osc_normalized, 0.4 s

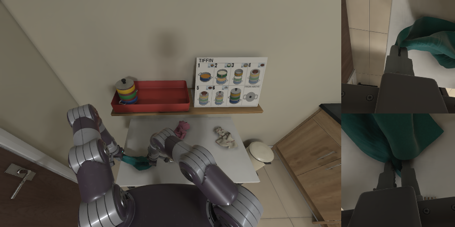R 373 124 14, 1 10 -99, 99 -11 0, 14. L 376 353 83, -1 -1 -100, 1 -100 1, 2. Base. Head 0 48. Camera 21 2 949, 67 0 -74, 0 -100 0

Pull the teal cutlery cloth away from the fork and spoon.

[0.000, 0.002, 0.003, -0.002, 0.000, 0.000, 0.80, 0.000, 0.000, 0.000, 0.000, 0.000, 0.000, 1.00, 0.000, 0.000, 0.000, 0.000, 0.000]
